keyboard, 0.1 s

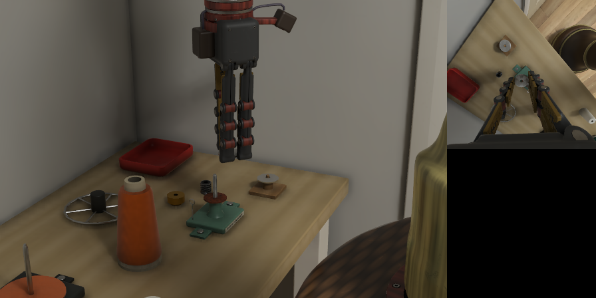R 3 385 973, 0 100 0, 36 0 -93, 31. Base. Camera 496, -1 38 93, 100 1 0

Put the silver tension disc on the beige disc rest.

> d13 f5 w16 x4
